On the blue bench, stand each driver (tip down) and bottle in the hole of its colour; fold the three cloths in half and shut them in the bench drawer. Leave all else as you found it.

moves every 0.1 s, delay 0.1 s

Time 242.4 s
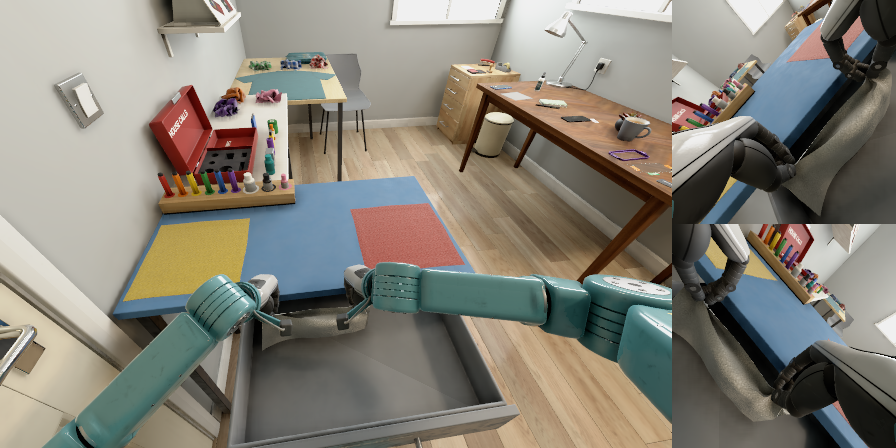C542 R507636331500600500470500595000t516542622i521556624m504555623e586580291 L461636325500600500495500400000t516456622i521443625m505447623e412606249 E492542

R501505487 L502505488
R502505488 L502505487
R502505488 L501505488
R502505490 L501505490
R501504493 L501503493
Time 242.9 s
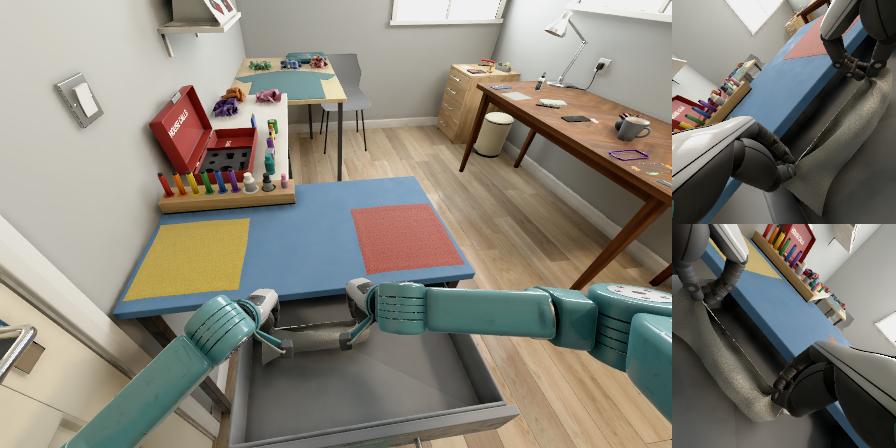C542 R508638325500600500470500595000t516542622i521556624m504555623e588582289 L462638319500600500495500400000t516456622i521443625m505447623e410608244 E492542

R500502496 L501502496
hold
hold
hold
hold
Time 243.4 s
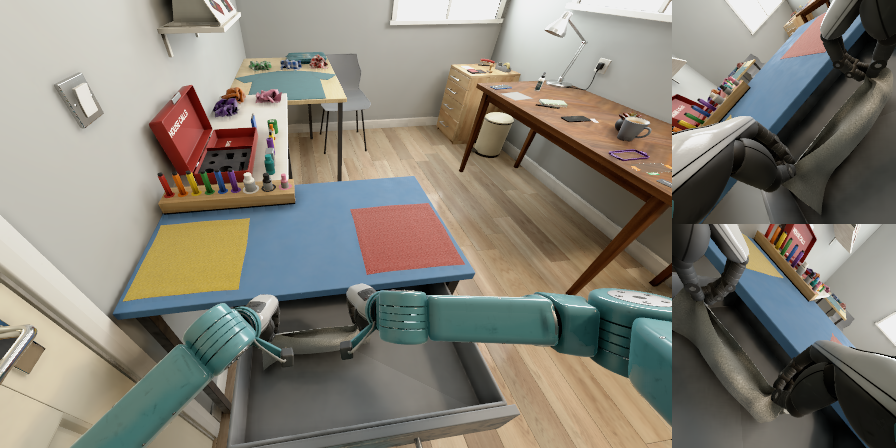C542 R508639323500600500470500595000t516542622i521556624m504555623e588583288 L462639317500600500495500400000t516456622i521443625m505447623e410608242 E492542

hold
hold
R501502497 L500502497
R501504494 L500504494
R501505491 L501505491
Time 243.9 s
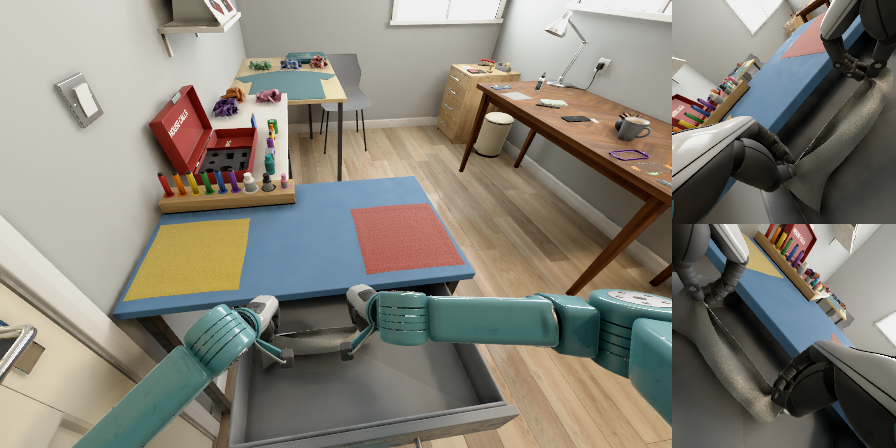C542 R508640322500600500470500595000t516542622i521556624m504555623e588583288 L462640316500600500495500400000t516456622i521443625m505447623e410609242 E492542

R501505491 L501505491
R502505490 L501504490
R502504489 L502503489
R502503488 L502504488
R501503488 L502504488
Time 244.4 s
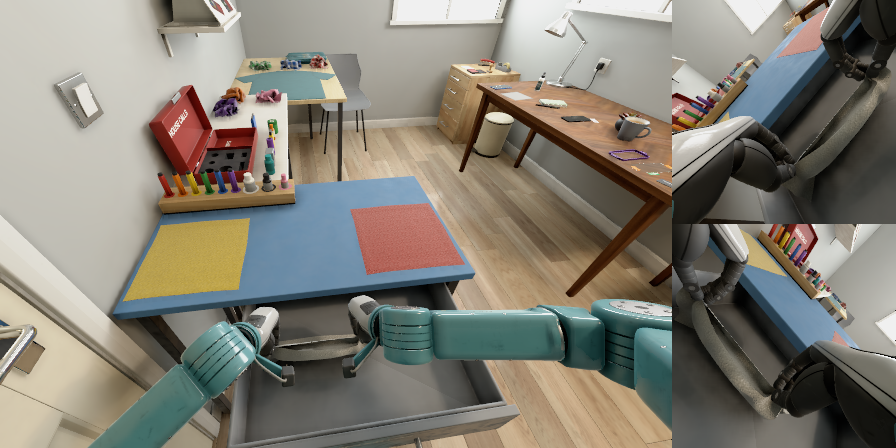C542 R509642317500600500470500595000t516542622i521556624m504555623e589585286 L463642311500600500495500400000t516456622i521443625m505447623e409610238 E492542

R501504488 L501503488
R502504489e502501498 L501503489
R501502493 L501502493
hold
R500500500
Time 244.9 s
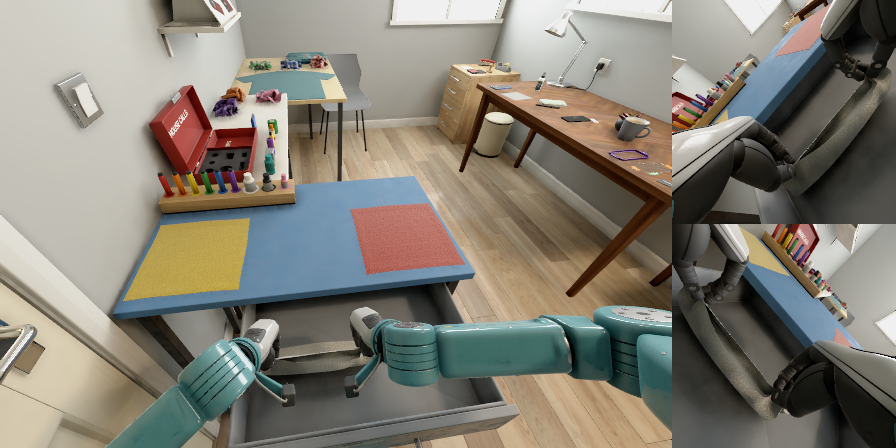C542 R509644312500600500470500595000t516542622i521556624m504555623e590586284 L464643306500600500495500400000t516456622i521443625m505447623e409611234 E492542

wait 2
R500502498 L500502498
R501504495 L501504495
R501507491 L501507491
R502509489 L501509489
R502510488 L502510488
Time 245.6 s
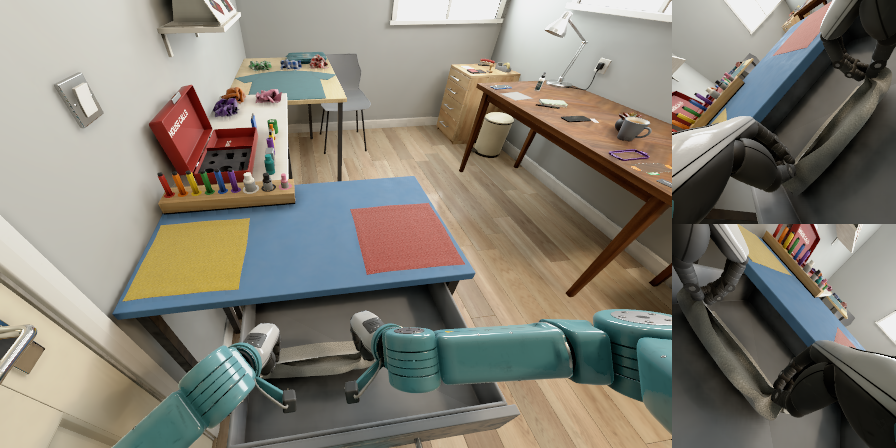C542 R510646309500600500470500595000t516542622i521556624m504555623e590588283 L464646303500600500495500400000t516456622i521443625m505447623e408611231 E492542

R502510488 L502510488
R501510489 L501510489e496499491
R501510490 L501510490e496499492
R501511491 L501511491
R501511491 L502511491
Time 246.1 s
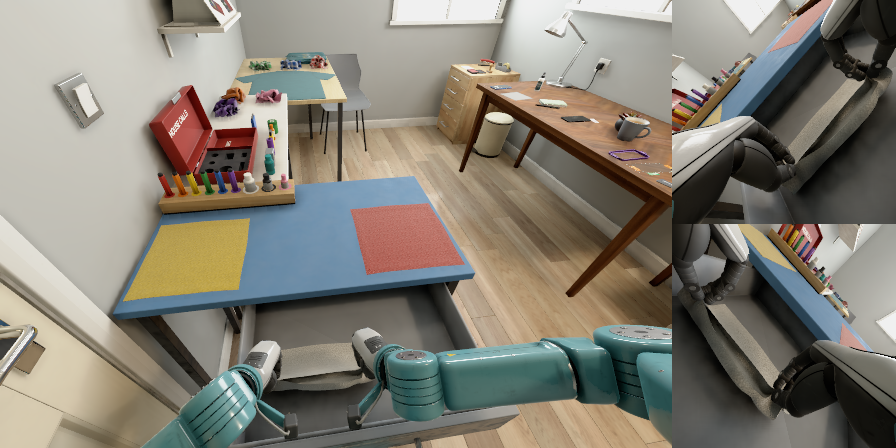C542 R510651304500600500470500595000t516542622i521556624m504555623e591591279 L465651298500600500495500400000t516456622i521443625m505447623e407611226 E492542

R501511492 L501510492
R501510493 L501510493
R501510494 L501510494
R501509495 L501509495
R501507496 L500508496
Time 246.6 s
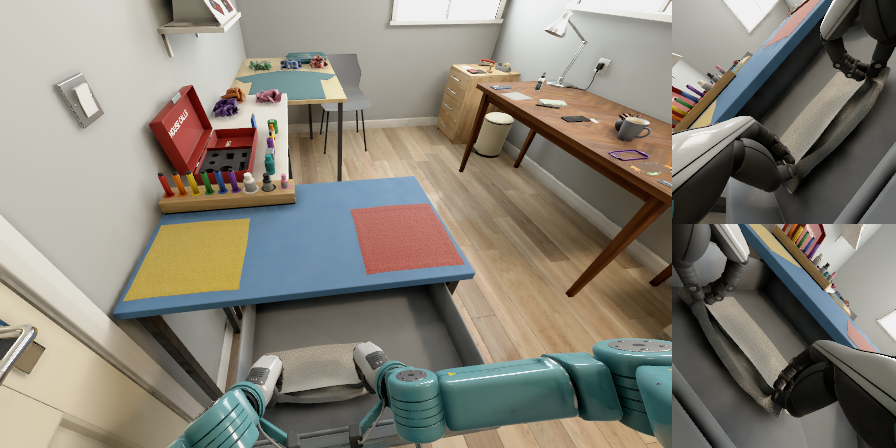C542 R511656300500600500470500595000t516542622i521556624m504555623e591593277 L465656294500600500495500400000t516456622i521443625m505447623e407612223 E492542

R500505497 L500506497
R500503499
hold
hold
hold
Rt501510496i500491497m500498500 Lt501490496i499510496m500501500
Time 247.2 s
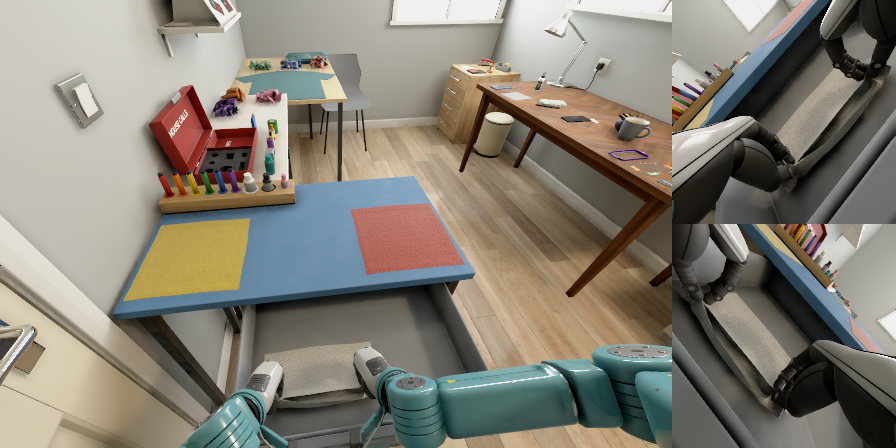C542 R511659299500600500470500595000t516542622i521556624m504555623e591594276 L465658293500600500495500400000t516456622i521443625m505447623e407612221 E492542

Rt500500499i500499499m500504501 Lt500501500i500502499m499495501
Rt499489502i500508501m500510502 Lt499513502i500493500m499488502
Rt499485502i500511501m500511501 Lt499517502i500490500m500487501
Rt499486502i500511501m500508501 Lt499516502i500489501
Ri500505500 Lt500508501i500494501
Li500498500
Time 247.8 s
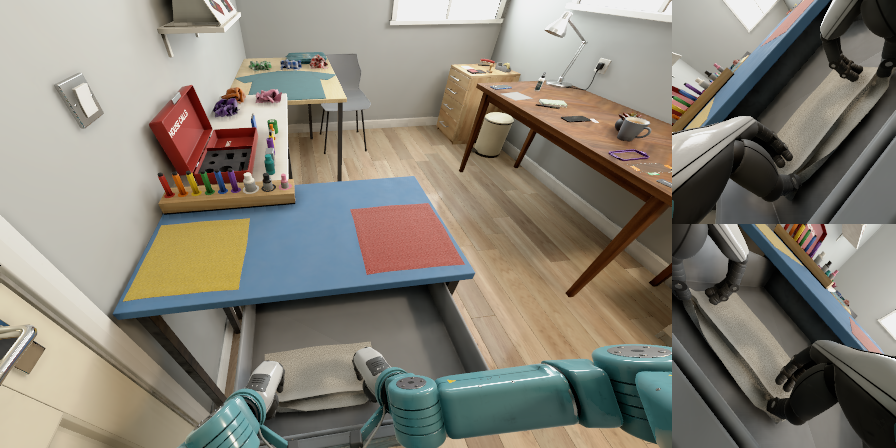C542 R511659299500600500470500595024t515528624i521567625m504566625e591594276 L465658293500600500495500400024t515472624i521433625m504434625e407612221 E492542

Lm500499501
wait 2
R500497499 L500497500
R500494499m500501500 L500494500
R500490500e502495505 L500490500
R500487500t500499500i500501501m500501500 L500487500t500501500i500499500m500499500
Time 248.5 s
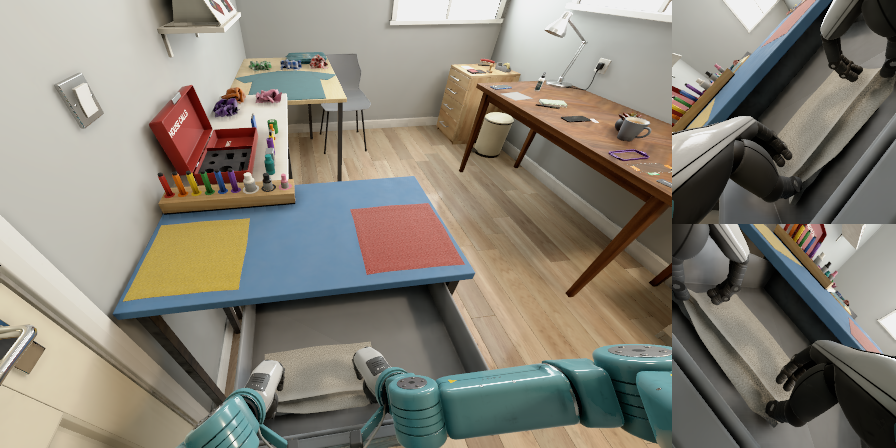C542 R511657299500600500470500595026t515526624i521567625m504567625e591594276 L465657293500600500495500400026t515474625i521433625m504432626e407612221 E492542

R500484501 L500484501
R500482502t500498500i500502500m500502500 L500483502t500502500i500498500m500498500
R500479504 L499479504
R499477507t500498500i500502500m500502500 L499476506t500502500i500498500m500498500
R498475512t500498500i500502500m500502500 L499475511t500502500i500498500m500498500e500498517
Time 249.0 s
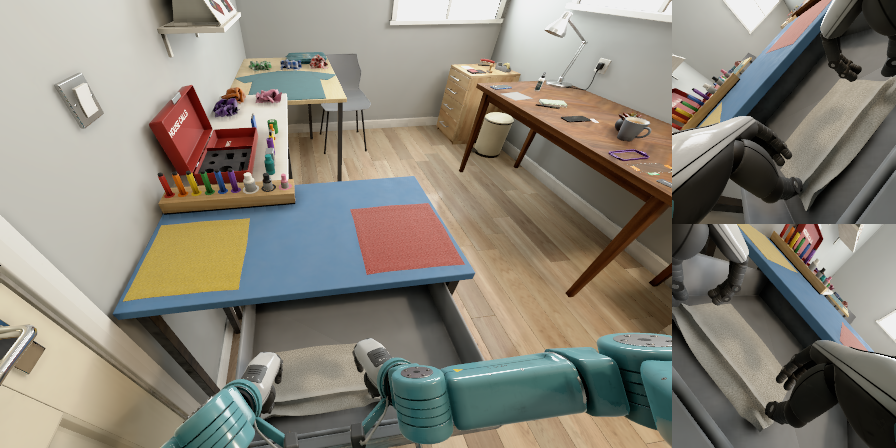C542 R511649299500600500470500595030t515525624i521569625m504569625e592591278 L465649294500600500495500400030t515475625i521431625m504431626e407611224 E492542

R498476515t500497500i500502500m500502500 L498476516t500502500i500498500
R497476520t500497500i500503500m500503500 L497476521t500503500i500497500m500497500
R497478523i500502500e498486515 L497478523i500498500m500498500
R497482521t500497500i500503500m500503500 L497482520t500503500i500498500m500497500
R498487516 L498487515
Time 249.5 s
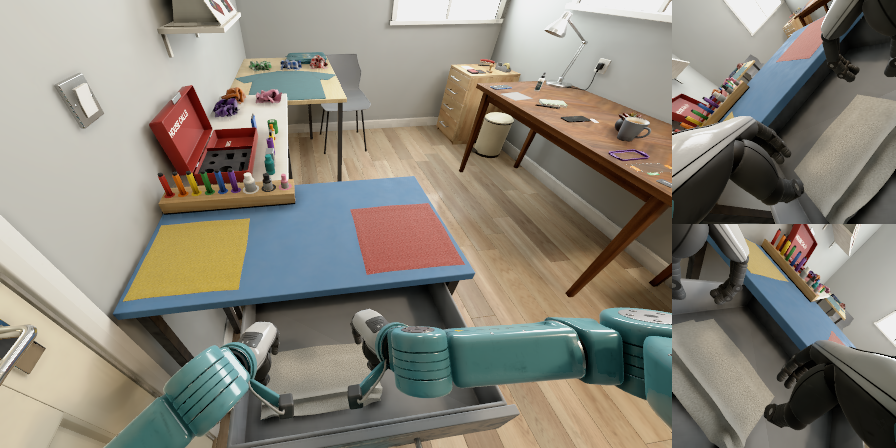C542 R510635309500600500470500595037t515521624i521573625m504573626e591584286 L464635304500600500495500400037t515479624i521427625m504427626e409610236 E492542

R499493508i500501500 L499493508i500499500
hold
hold
L500500500
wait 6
R500505496499500500500t501502500i500499500m500499500 L501505497499500499500t501497500i500501500m500502500
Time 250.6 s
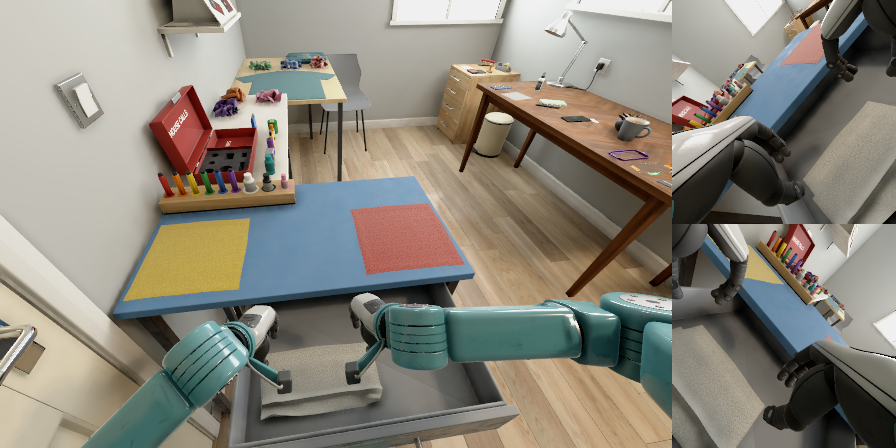C542 R509633312500600500470500595040t515519624i521574625m504575626e591583287 L463632306500600500495500400040t515480624i521426625m504425626e410610238 E492542

R499511492497500500500t501507499i500496499m501497499 L502511492497500499500t501493499i500504500m500503499
R499517487494500499500t500505500i500495500m500494500 L503517487494500499500t500495500i500505500m500505500
R499521484493500499500t500504500i500497500m500498500 L504522484493500499500t500496500i500502500m500502500
R499524483492500499500t500500501i500500501m500499500 L504524483493500499500t501491498i500505499m500504499
R499523483493500499500t500503500i500496500m500495500 L504523483493500499500t500497500i500504500m500504500
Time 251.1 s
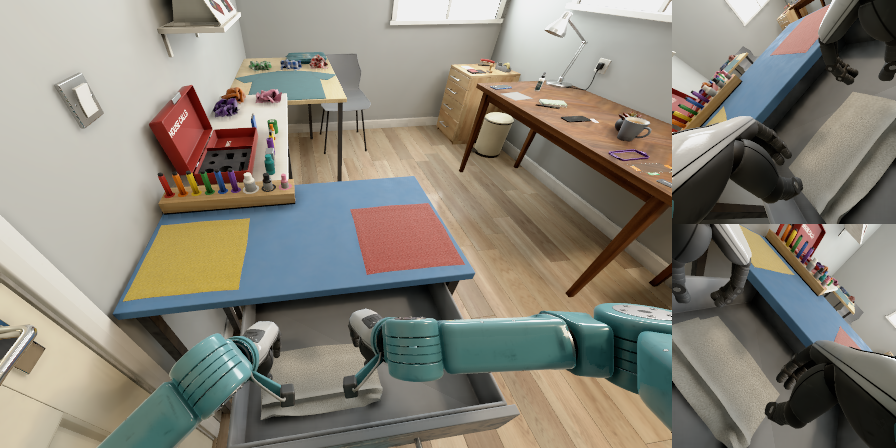C542 R509640306501600491470509595031t515525624i521570625m504571625e590586285 L465640300501600491495492400029t515474624i521430625m504430626e410611235 E492542

R500522485494500499500t500504500i500495500m500495500e498506496 L503522485493500499500t500498500i500504500m500505500
R500521487495500500500t500505500i500494500m500495500e498505497 L503521488495500499500t499500501i500503500m500504500
R500519491t500501500i500499500m500499500 L502519491497500500500t500499500i500501500m500501500
R500517493t500507498i500495498m500497499 L501517493t500492498i500505499m500502499
R501515496t500501500i500498500m500498500 L500515495t500501500i500499500m499500500
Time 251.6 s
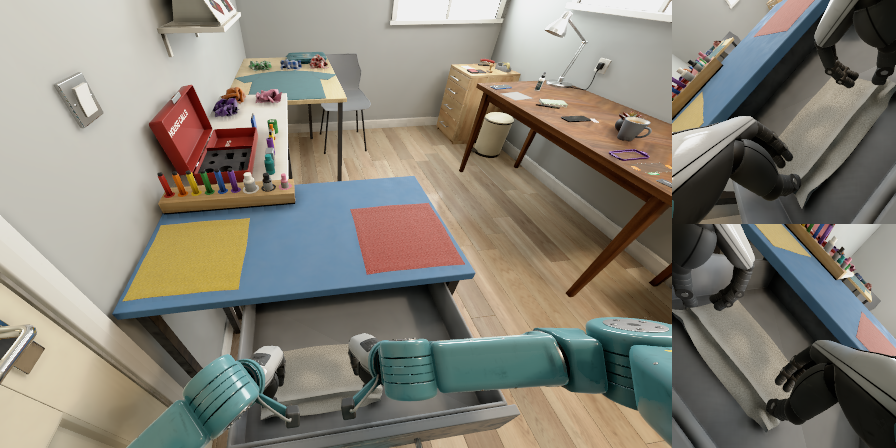C542 R509651299502598483470517594022t515528624i521565625m504566625e589589282 L466651293502598482495482402020t515470624i521435625m504435625e411612229 E492542

R501514496t500503500i500497500 L500514497t500495499i500503499m500502499
R500512498t501506498i500496499m500498499 L500513498t500503502i500500501m500501501
R500510499t500499500i500501500m500499500 L500510499t500499500i500501500m500501500
R500508500 L500507500t501493498i500505499m500502499
R500505500i500503501m500501501 L500505500t500502500i500499500m500501500
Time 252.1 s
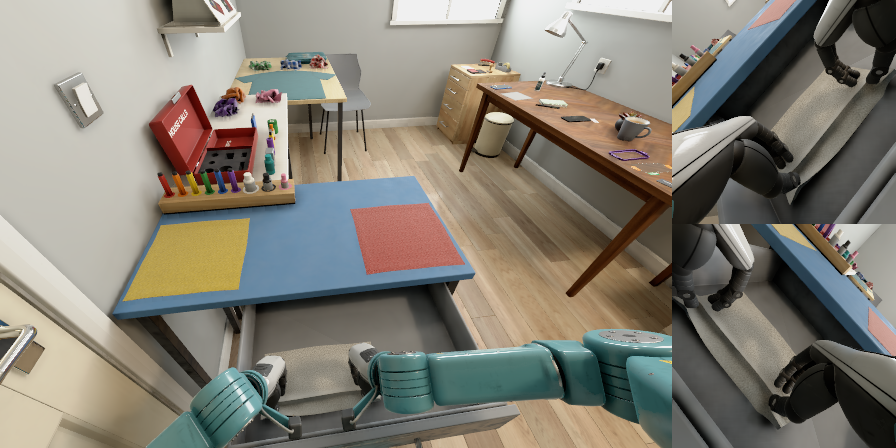C542 R509658298502598483470517594014t516533623i521561625m504563625e588592280 L466658292502598482495482402015t515468624i521438625m504436625e411612227 E492542

R500502500 Li500498501m500500501
Li500497501m500499501
L500500500
hold
hold
R500500500
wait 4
R500502500 L500502500
R500504500 L500504500e498499501
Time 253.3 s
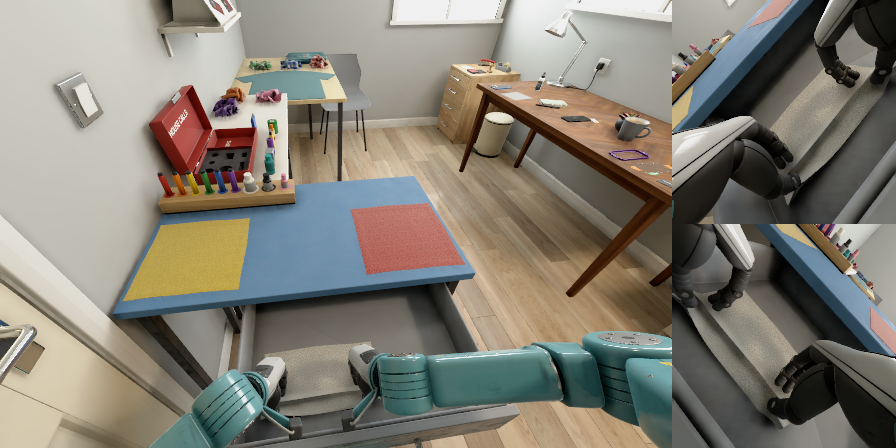C542 R509659298502599483470517594018t515530624i521563625m504563625e588593279 L466659292502598482495483402018t515470624i521437625m504437625e411613226 E492542

R500504500 L500504500e498499501
R500503500 L500503500e499499500
R500502500 L500503500
R500502500
L500501500
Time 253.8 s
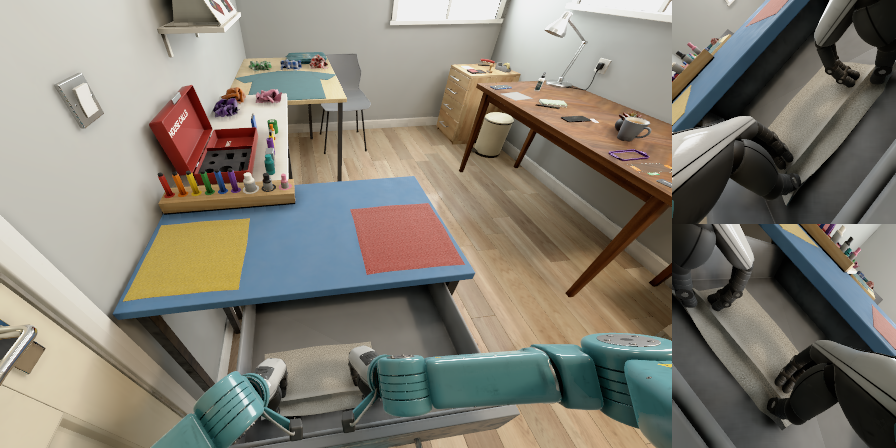C542 R509661298502599483470517594018t515530624i521563625m504563625e588593279 L466660292502598482495483402018t515470624i521437625m504437625e410612226 E492542

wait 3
R500501500 L500501500
Rt500502500i500498500m500497500 Lt500497500i500502500m500503500
R500501500t500504499m500498499 L500501500t500495499i500503499m500502499
Rt501511497i500494498m500496498 L500501500t501489497i500507498m500504499
R500501500t501516495i500490497m500495498 Lt501486495i500509497m500505498
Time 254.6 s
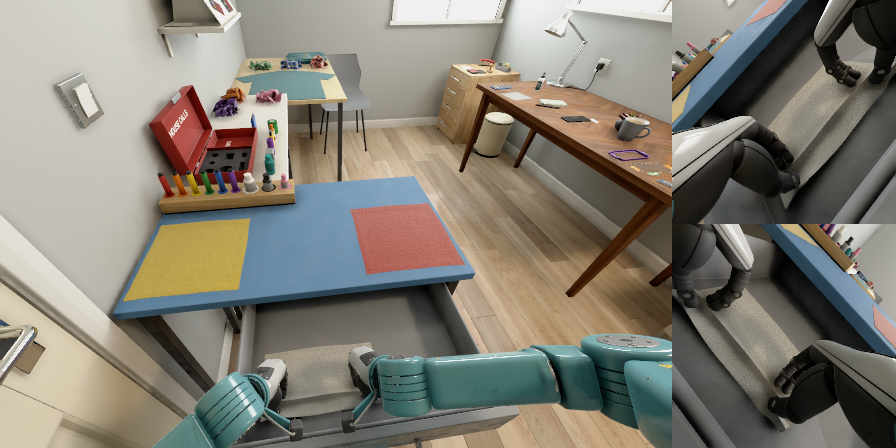C542 R509661298502599483470517594013t515533623i521561625m504561625e588593279 L466661292502598483495483402012t515467624i521439625m504439625e410612226 E492542

Rt501512496 Lt501490497i500506498m500503499
Rt499492503i500505502m500503502 Lt499507503i500496502m500498501
Rt500496502i500502501m500502501 Lt500506502i500496501m500498501
Rt500501500i499498499m500499500 Lt500501500i500501500m500501500
Rt501508498i500494498m500496499 Lt501494498i500505499m500503499
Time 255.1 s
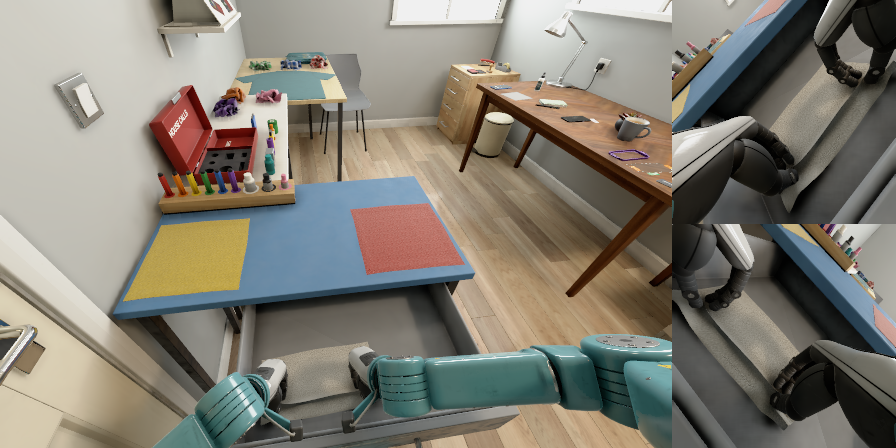C542 R509661298502599483470517594005t516538623i521557624m504559624e588593279 L466661292502598483495483402007t516463623i521441624m504441625e410612226 E492542

Rt501513495i499491497m500495498 Lt501488496i499508498m500505499
Rt499498502i500501502m500498501 Lt501487495i499508497m500505498
Rt499492503i500506502m500498502 Lt501488496i499508497
Lm500503499
Rt500495501m500496500
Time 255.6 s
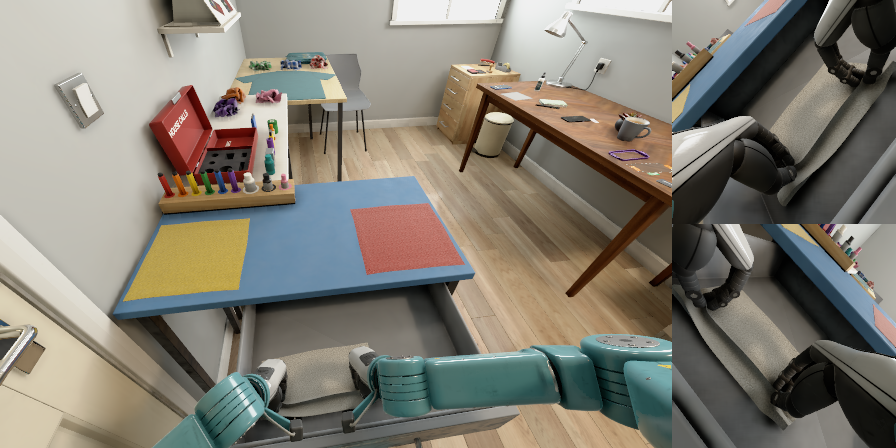C542 R509661298502599483470517594004t515537624i521558625m504555625e588593279 L466661292502598483495483402000t516459622i520444624m504445623e410612226 E492542

Rm500495500 Lt501488495i500510496m500503499
R500501500m500495500 Lt501487495
Rm500495500
Rt501506499i500498500m500499499 Lm501503499
Rt501514496i500493498m501497498
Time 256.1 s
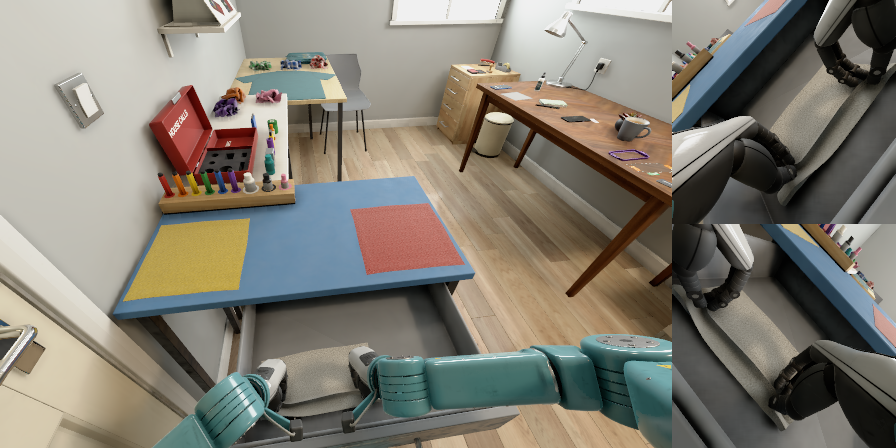C542 R509661298502599483470517594005t515534624i521559625m504549626e588593279 L466661292502598483495483402000t516458622i521444624m504445623e410612226 E492542

Rt502520493i500489496m501496497
Rt502517493i500490496m501495497 Lt501487495
Rm500494497
Lm500504499
Ri499492497
hold
Li499511496
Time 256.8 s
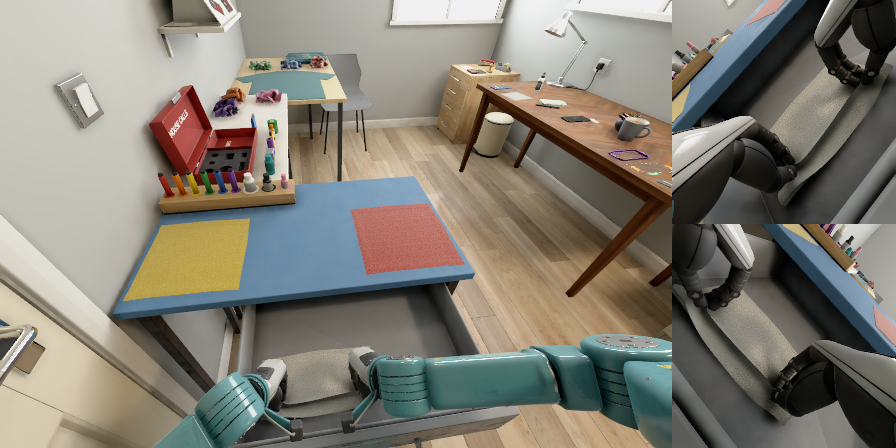C542 R509661298502599483470517594000t516542623i521555624m504548624e588593279 L466661292502598483495483402000t516459623i521444625m505446624e410612226 E492542

hold
hold
hold
Lt501486494
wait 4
R500498500499500499500 L500499500
R500497499498500499500 L500497499499500500500
R500495499497500500500 L500495499497500499500
R500493498497500500500 L500494499496500499500
R500492498496500500500 L501493499496500500500
R500493498495500499500 L501493498496500500500
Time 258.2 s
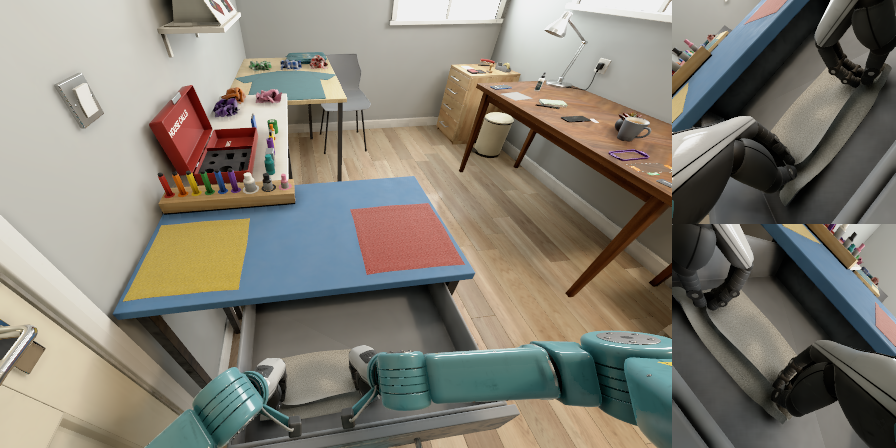C542 R509659297503598479470520593000t516542623i521555624m504548624e588592280 L466659292503598479495479402000t516458622i521444625m505446624e410612227 E492542

R501494498494500499500 L500494497495500499500
R500495497493500499500 L500495497493500499500
R501495496492500499500 L500495497493500499500
R501496496491500499500 L501496497492500499500
R501498495490500498500 L501497495492500499500
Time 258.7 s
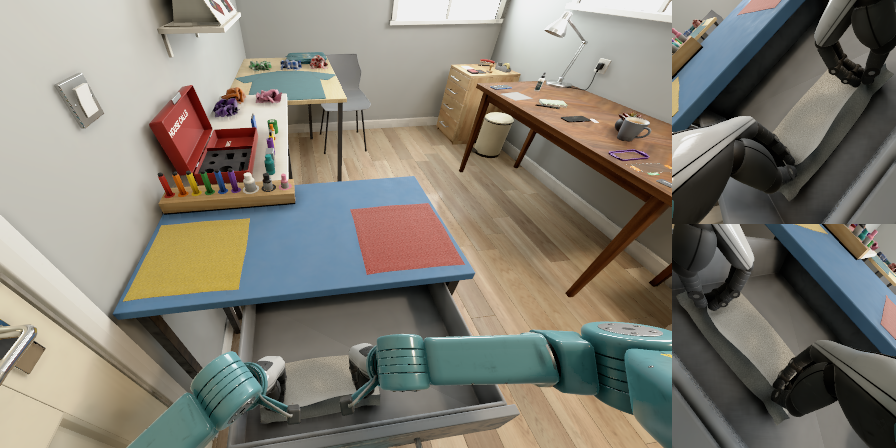C542 R509656295504595468471531590000t516542623i521555624m504548624e588591282 L467656290504595470495470405000t516458622i521444625m505446624e411612230 E492542

R500500495490500498500e496496507 L501498495492500499500
R500501495492500499500 L501500495493500499500
R500501497494500500500 L501501495493500499500
L501501495494500499500
R500500499499500500500 L500501496496500500500
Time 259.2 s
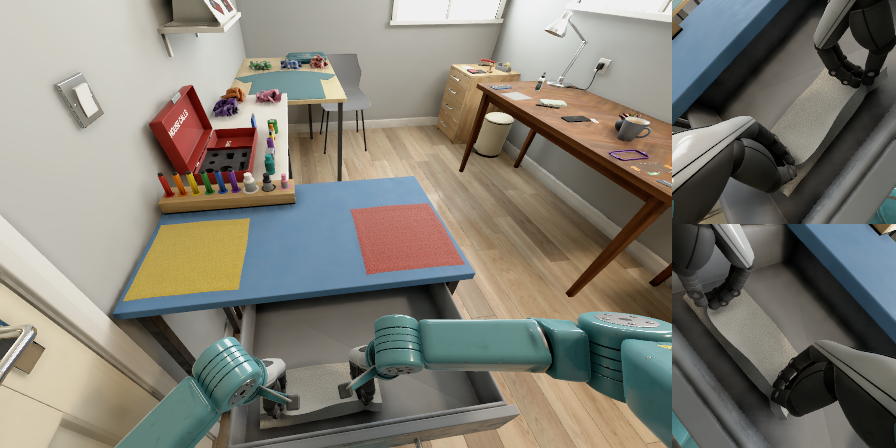C542 R510656292506589454471545584000t516542622i521555624m504548625e586589284 L467655287506590457494457410000t516458622i521444625m505446624e413612233 E492542

L500501498498500500500
hold
L500500500
hold
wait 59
R500498501501500500500 L500498501501500500500
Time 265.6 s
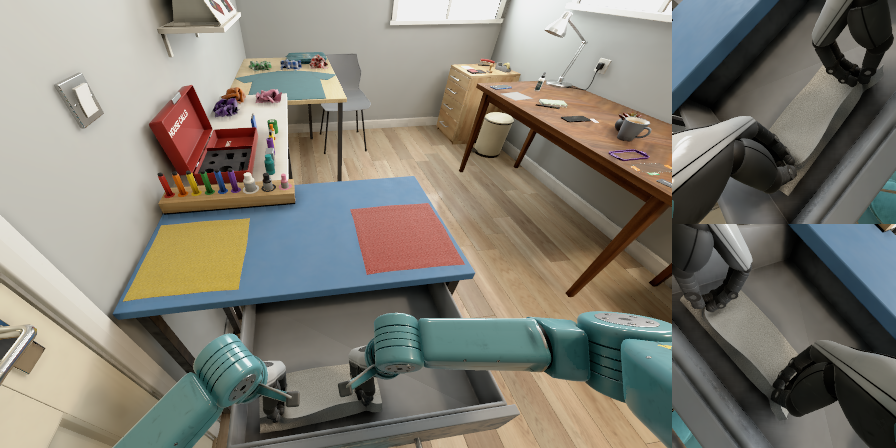C542 R510656292506588454471546584000t516542622i521555624m504548625e586589284 L467655286506588454494454411000t516458622i521444625m505446624e414612233 E492542

R500496503502500500500 L499496503502500500500
R500494504504500500500 L499494504504500501500
R499492504505500501500 L499493506505500501500
R499491505506500501500 L500492506505500501500
R499491506506500501500 L499492507505500500500
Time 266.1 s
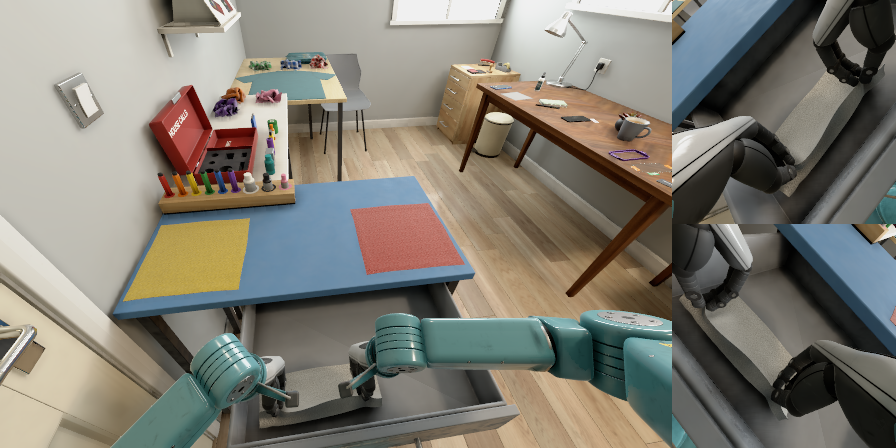C542 R510653294505591459471541587000t516542622i521555624m504548625e587589284 L467653288505591459494459409000t516458622i521444625m505446624e413612233 E492542

R499491507506500501500 L499491507506500500500
R499491507507500501500 L499490508507500501500
R499491508508500501500 L499490508508500502500
R499490508508500501500 L499490509509500501500
R499490509508500501500 L499490509509500501500
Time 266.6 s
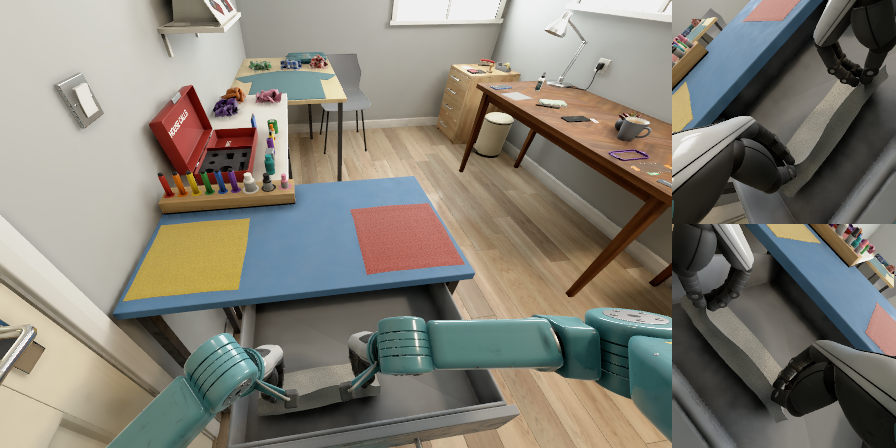C542 R509648298503596471470529591000t516542622i521555624m504548624e588588284 L466648292504595470495471405000t516458622i521444625m505446624e412612234 E492542

R499491509508500501500 L499491509508500501500
R499493507507500501500 L499492508507500501500
R499495505505500500500 L499494506505500501500
R500497502503500500500
L500499501501500500500
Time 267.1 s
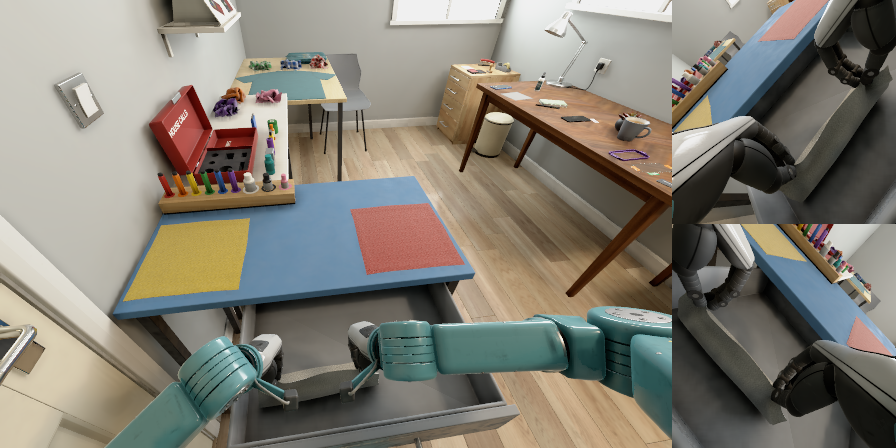C542 R508644302502598482470517594000t516542622i521555624m504548624e588587285 L466644297502598482495482402000t516458622i521444625m505446624e411611234 E492542

L500500500
hold
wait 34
R499496502501500500500 L500496502501500500500
R499492504502500500500 L499492504502500500500
R499487506503500501500e501493505 L499487506504500501500
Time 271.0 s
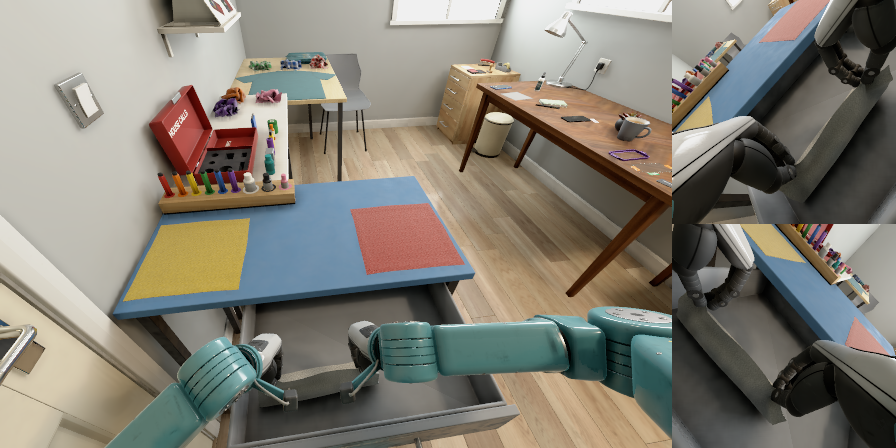C542 R508644303502599483470516594000t516542622i521555624m504548624e589587285 L466644297502599483495483402000t516458622i521444625m505447624e411611234 E492542

R499484507504500501500 L499483507505500501500
R499481508505500501500 L500481507505500501500
R499481508505500500500 L499482508504500501500e498497510
R499482509505500500500 L499482510504500500500
R498483511505500501500 L498483511505500500500
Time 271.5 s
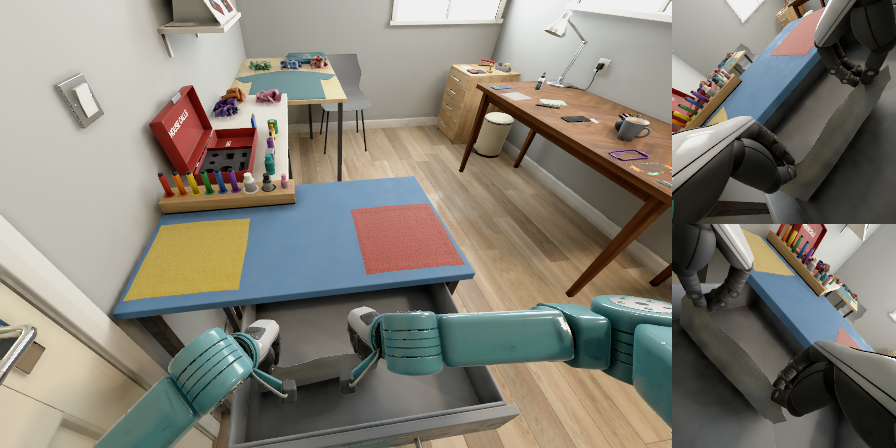C542 R508635307501600491470509595000t516542622i521555624m504548624e589584287 L465635301501600491496491401000t516458622i521444625m505447624e410610237 E492542

R498485514504500501500 L498484514504500501500
R498486518503500500500 L497487518503500501500
R497488521503500500500 L497489521503500500500
R497490522503500500500 L497490521504500500500
R497494522502500500500e497492507 L497493522
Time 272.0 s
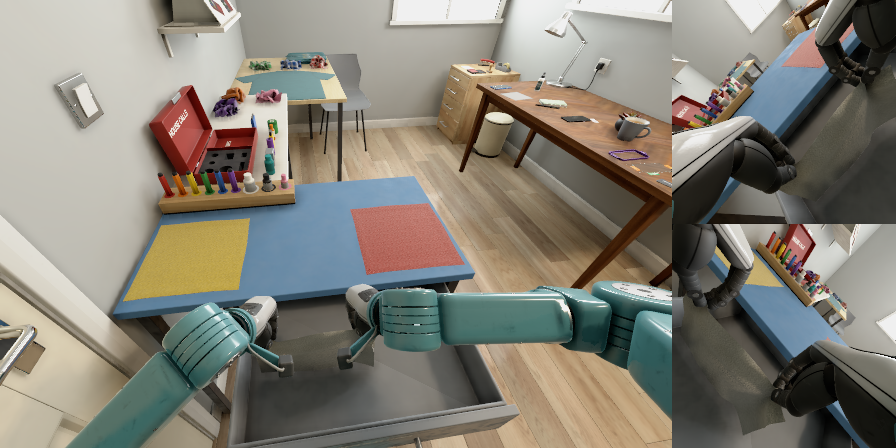C542 R507627316500600499470502595000t516542622i521555624m504548624e588580291 L464627311500600498496498400000t516458622i521444625m505447624e411608245 E492542

R497497523e497492507 L497497524
R496499525501500501500e496494506 L497500525
R497501525 L497501525
R497501525 L497501524
R497501523 L497501523
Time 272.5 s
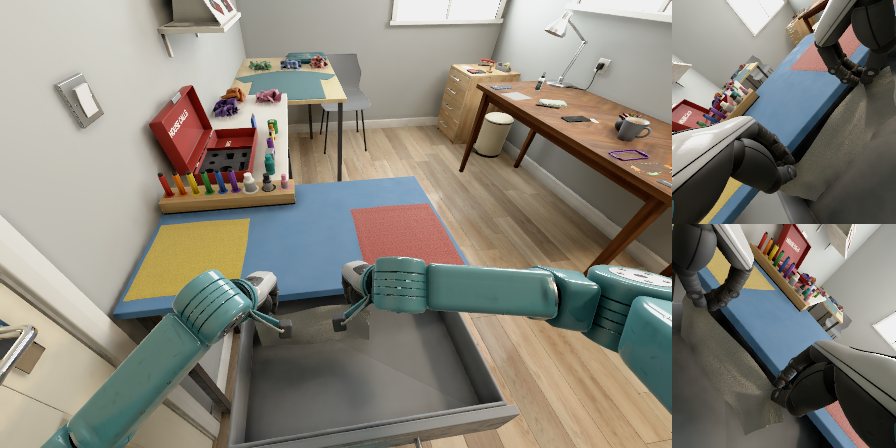C542 R505626329500600500470500596000t516542622i521555624m504548624e585577294 L462626323500600500496500400000t516458622i521444625m505447624e413605252 E492542

R497501519 L497501520
R498501514 L497501514
R499500508 L499500507
L500500502
hold
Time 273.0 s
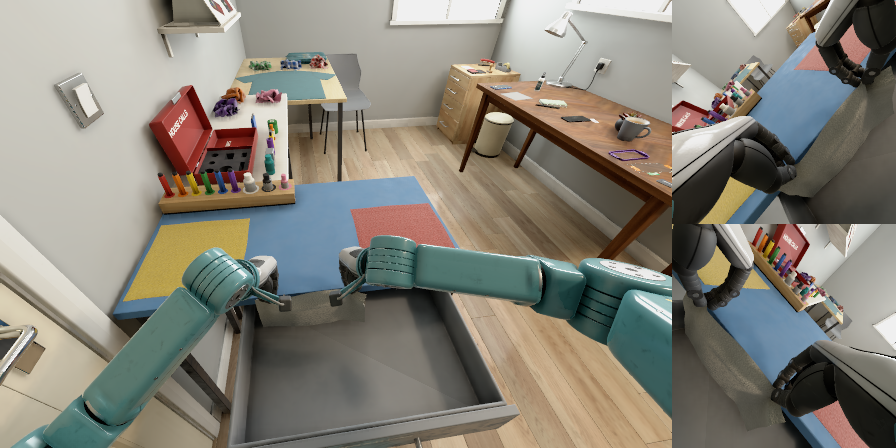C542 R504627336500600500470500595000t516542622i521555624m504548624e583577295 L461627331500600500496500400000t516458622i521444625m505447624e414604255 E492542

hold
hold
hold
hold
hold
